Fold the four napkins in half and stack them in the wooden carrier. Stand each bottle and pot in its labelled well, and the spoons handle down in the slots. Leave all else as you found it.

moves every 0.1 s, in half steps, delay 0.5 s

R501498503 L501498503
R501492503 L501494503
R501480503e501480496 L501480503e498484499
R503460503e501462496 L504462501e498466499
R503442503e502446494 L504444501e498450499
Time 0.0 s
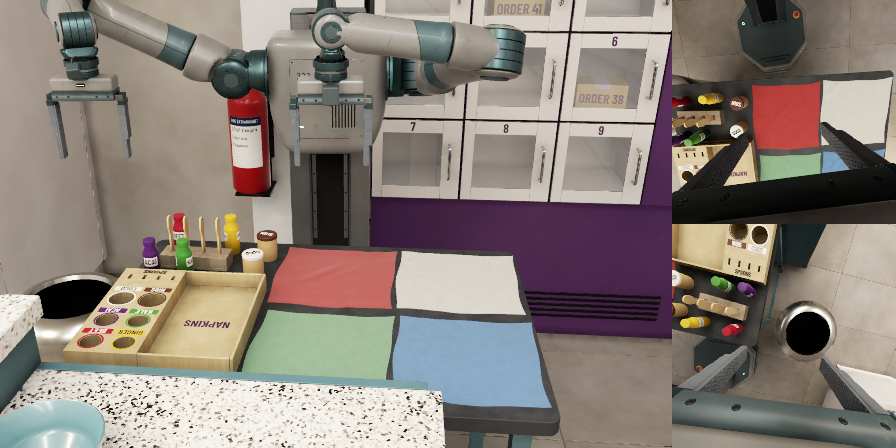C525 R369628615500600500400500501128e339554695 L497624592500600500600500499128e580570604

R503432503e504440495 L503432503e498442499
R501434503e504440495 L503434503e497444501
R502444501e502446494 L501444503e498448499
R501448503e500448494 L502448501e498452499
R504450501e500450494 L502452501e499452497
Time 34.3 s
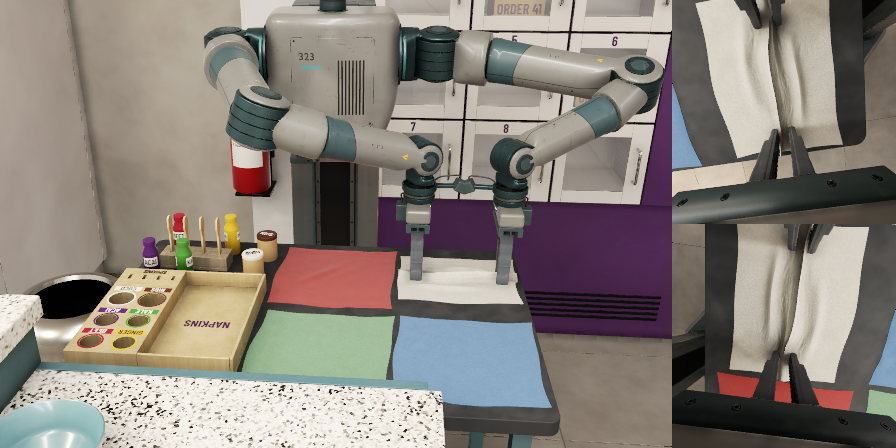C525 R541684583500600500489500401011e464590559 L586684577500600500511500599008e655590618

hold
hold
R496506500 L499506502
hold
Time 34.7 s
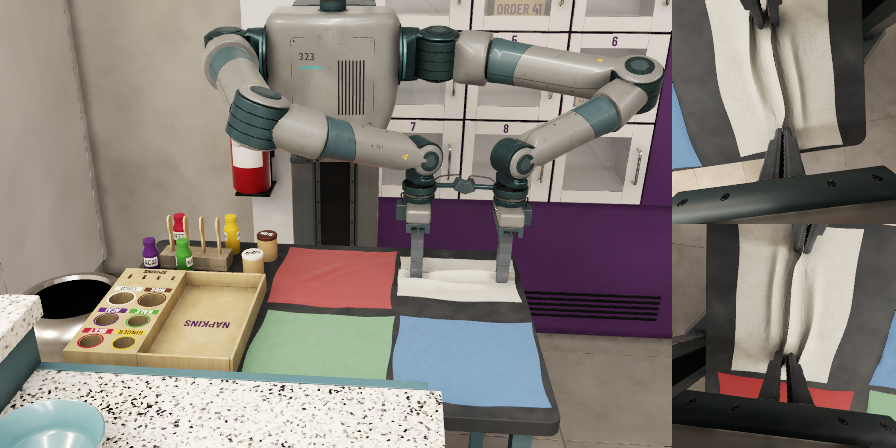C525 R541684583501600500489500401008e464590559 L586684577500600500511500599003e655590618

L499504502
hold
hold
R495506502
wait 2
R494508504501500503500
R494506504
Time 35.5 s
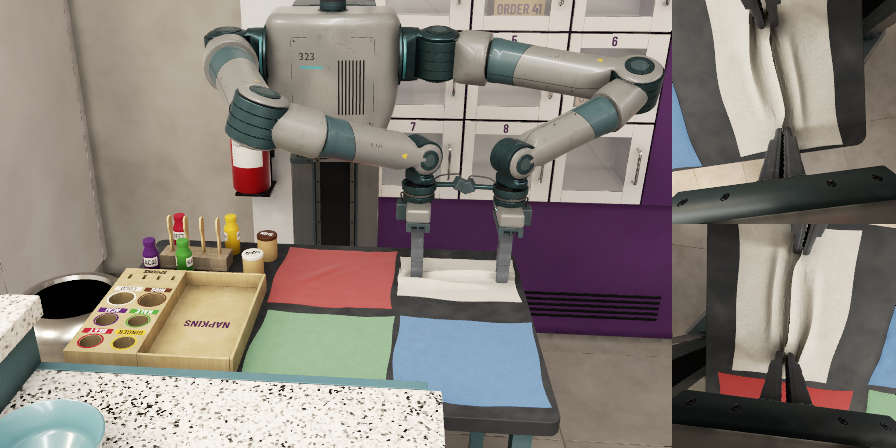C525 R542684582501600500489500401006e464590559 L586684577500600500511500599003e655590618

hold
hold
hold
hold
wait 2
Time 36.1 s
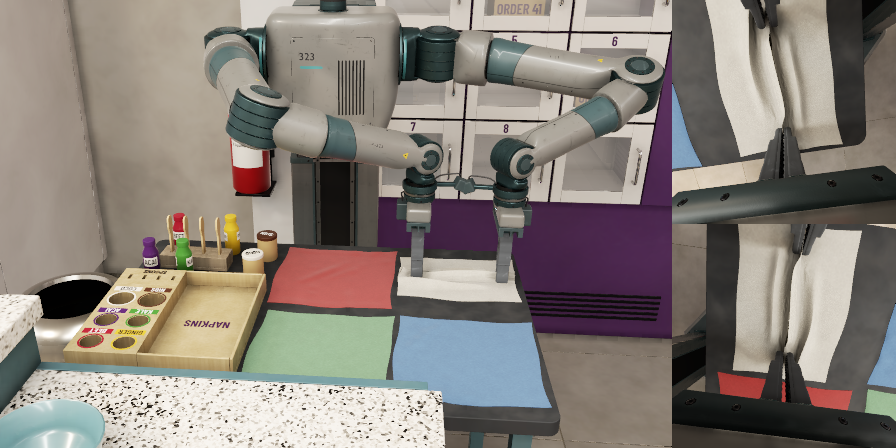C525 R542684582501600500489500401005e464590559 L586684577500600500511500599003e655590618

L499506502
hold
L499504502
hold
hold
R494506504
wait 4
R496506505502500501490
hold
R495506507
hold
hold
hold
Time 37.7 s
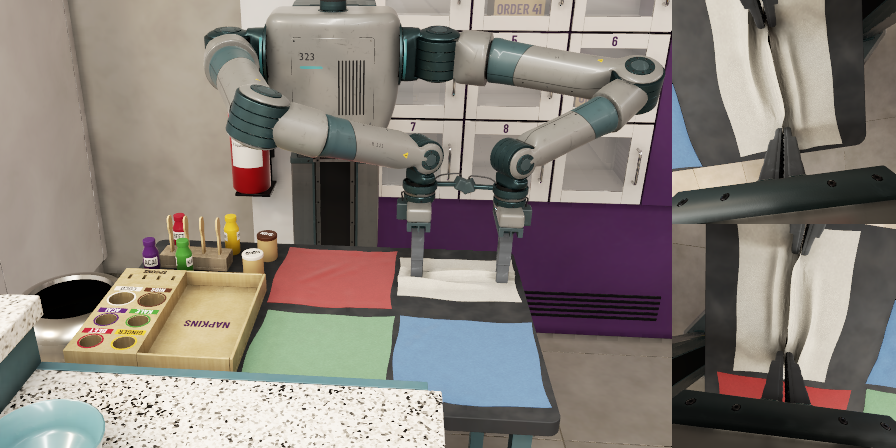C525 R542683582501600499489499401004e464589559 L586684577500600500511500599003e655590618

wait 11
L499506502
hold
L499504502
hold
hold
hold
hold
hold
hold
R495502507 L499496502
R495496507503498503500 L499488502
R495484507 L499474502
R496468505 L499460502
R497450503 L499446504
R495440502 L497438503
R497436501 L499434502
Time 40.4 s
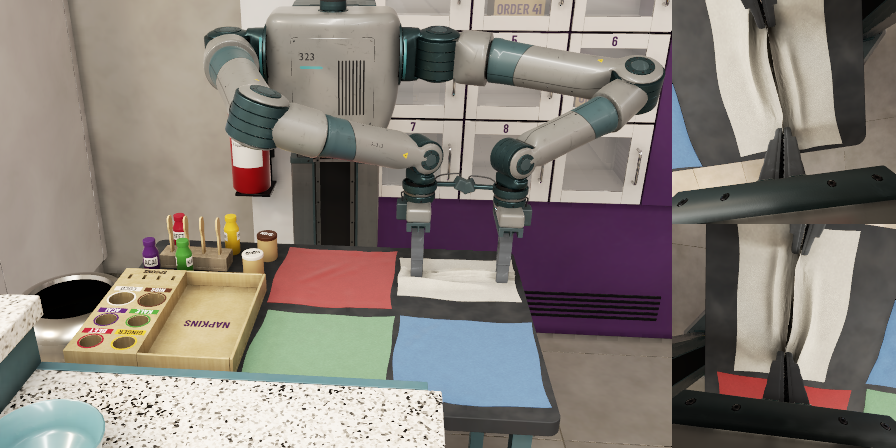C525 R541683582501600500489500401002e464589559 L586684577500600500511500599002e655590618

R497434501 L499434502
R499432502 L500434500
R497432501 L499434502
R497432501 L497432501
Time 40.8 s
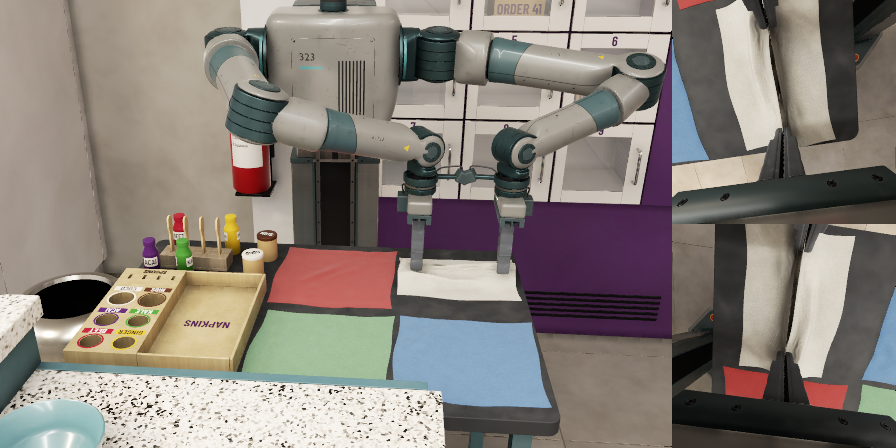C525 R541678583500600501489501401002e464587559 L586678577500600500511500599002e656588619

R497434501e499458502 L497432501
R497434501500502500500e497452503 L497432501
R499434504e499456504 L499434502e502474505
R499440504 L499440504
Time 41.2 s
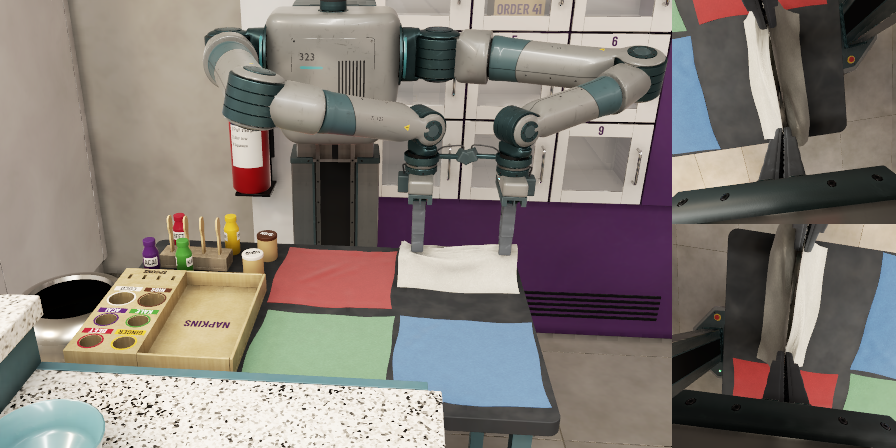C525 R541667582500600501490501401002e462580558 L586667577500600499511501599002e657585621

R497446503 L499448502
R497460501 L499460502
R497472501 L497472501
R497484501 L497482501
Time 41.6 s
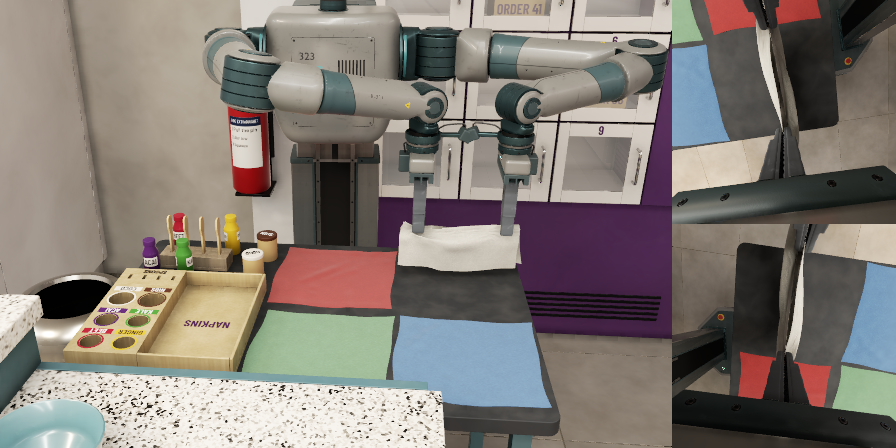C525 R541656582500600501489501401002e462573559 L586656577500600500511500599002e657581622

hold
hold
L499498504500502500500
hold
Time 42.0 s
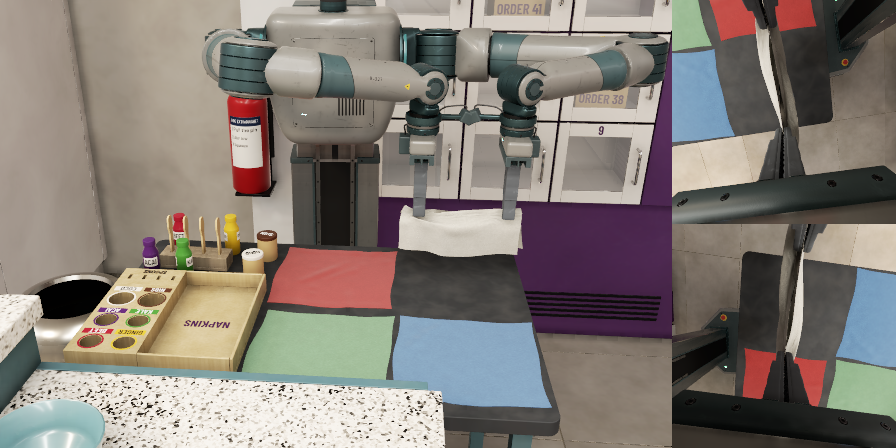C525 R541648582500600501489501401002e461567559 L586648577500600500511500599002e657578623

hold
hold
hold
hold
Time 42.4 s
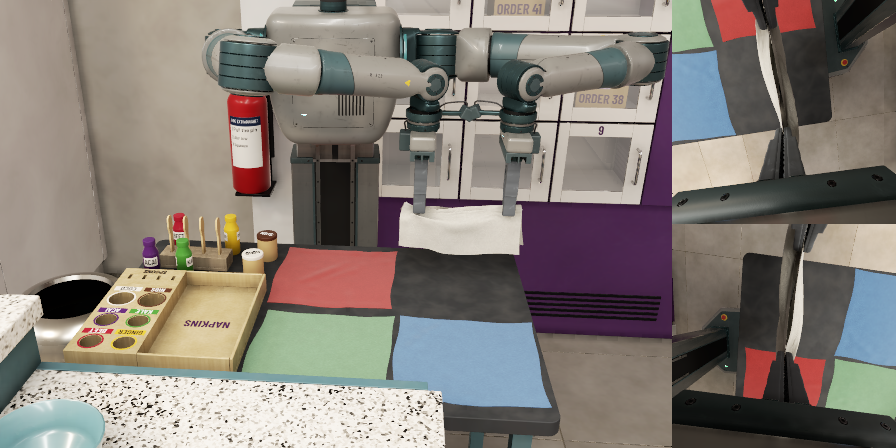C525 R541647582500600501489501401002e461566559 L586646577500600500511500599002e657577622

hold
hold
hold
hold
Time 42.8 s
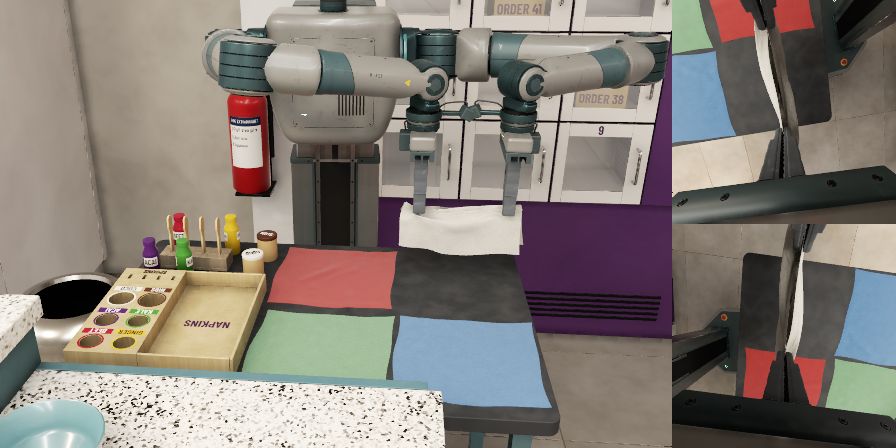C525 R541647582500600501489501401002e461566559 L586646577500600500512500599002e657577623

R492498499498498499500 L496498500501496498500
R488496493498494499500 L490498498501492498500
R479496483498490499500 L480498496503488499500
R470496471500486500500 L472496494503484499500
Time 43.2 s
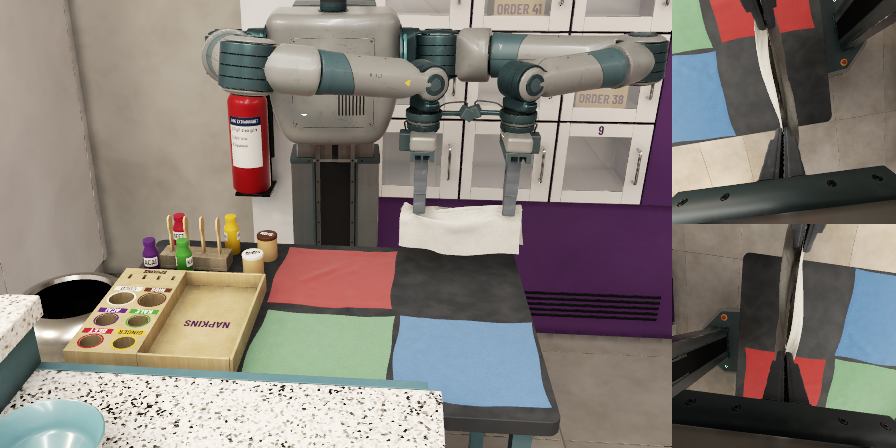C525 R541647582500600501489501401002e461566559 L586646577500600500512500599002e657577623

R461494461502482501500 L462494492503480499500
R454494452504476501500 L455494489503476499500
R448492446504474501500 L447494488503474499500
R445492442502472501500 L443494486502472501500
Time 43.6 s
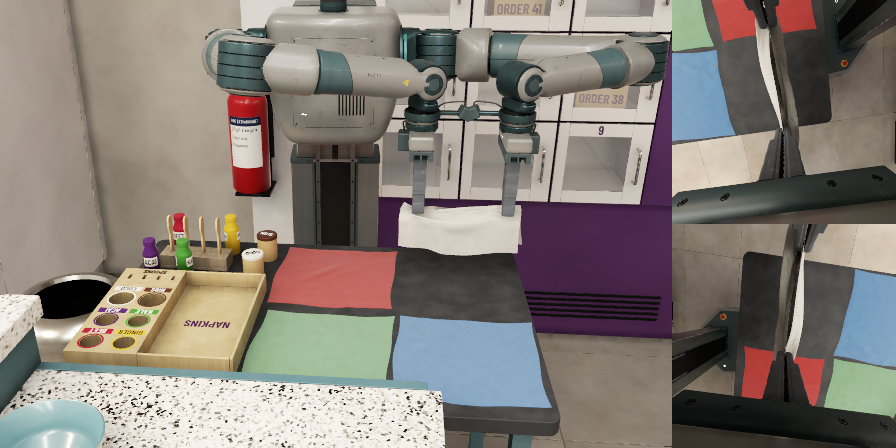C525 R540646582500600500491500400002e460566559 L585646577500600500509500600002e657577622

R445492442502470501500 L440492488502472501500
R445492442502470501500 L439492487502470501500e462486438
R448492441502470501500 L437492486504470501500
R448492441502470501500 L437492486504470501500
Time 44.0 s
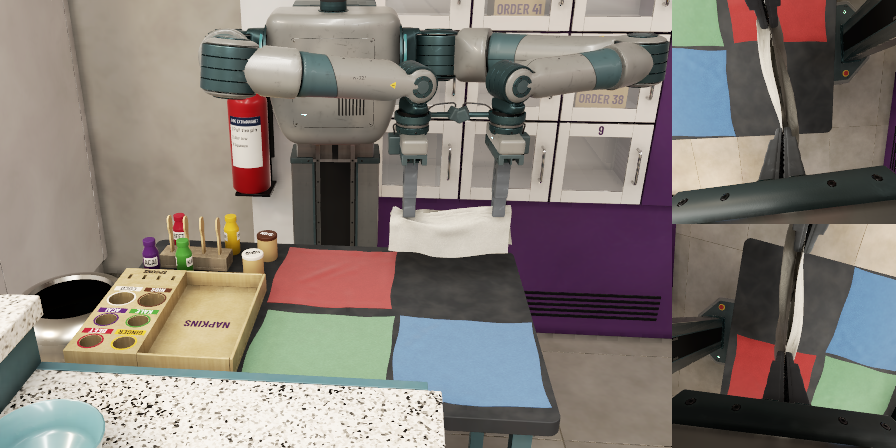C525 R534646575500600502502502400002e453567558 L579646575500600502498498600002e654576615

R448494441504470501500 L435492485504470501500
R450494442504470501500 L435492485502470501500
R450492442502470501500e463502501 L433492485502470501500
R449492444502470501500e465500501 L430494486504470501500
